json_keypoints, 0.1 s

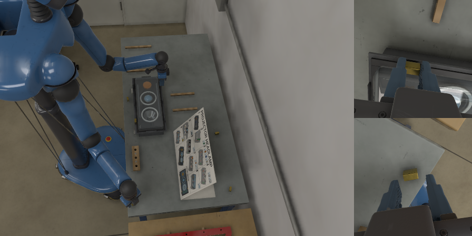R 285 -537 48, 0 -1 -100, -80 -61 0, 40. L 510 180 106, 0 0 -100, 0 -100 0, 23. Base. Camera 382 -954 1587, 11 50 -86, 99 -13 6
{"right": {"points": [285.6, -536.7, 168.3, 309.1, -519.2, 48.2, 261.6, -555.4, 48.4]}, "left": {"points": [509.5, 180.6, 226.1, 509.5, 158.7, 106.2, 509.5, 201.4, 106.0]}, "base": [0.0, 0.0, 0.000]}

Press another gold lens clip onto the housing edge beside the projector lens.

{"right": {"points": [287.9, -535.5, 164.0, 311.4, -517.9, 43.9, 264.0, -554.4, 44.2]}, "left": {"points": [511.2, 182.0, 223.8, 512.4, 171.2, 103.9, 512.3, 191.7, 103.8]}, "base": [0.2, 0.0, 0.000]}
